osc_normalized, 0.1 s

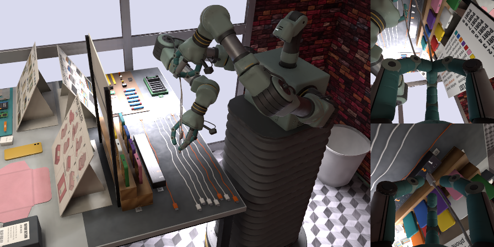R 460 -59 174, 50 4 -86, 86 8 51, 29, tips 0 -23 146, 19 11 146, -19 11 146. L 493 -29 506, 31 -36 -88, 80 59 4, 0, tips 0 7 134, 7 -4 133, -6 -4 133. Base. Camera 1031 943 1116, -41 -70 -59, -87 49 3

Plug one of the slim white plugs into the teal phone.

[0.005, 0.005, 0.000, 0.000, 0.000, 0.000, 0.58, 0.000, 0.000, 0.000, 0.000, 0.000, 0.000, 0.000, 0.000, 0.000, 0.000, 0.000, 0.000, 0.000, 0.000, 0.000, 1.00, 0.000, 0.000, 0.000, 0.000, 0.000, 0.000, 0.000, 0.000, 0.000, 0.000, 0.000, 0.000]
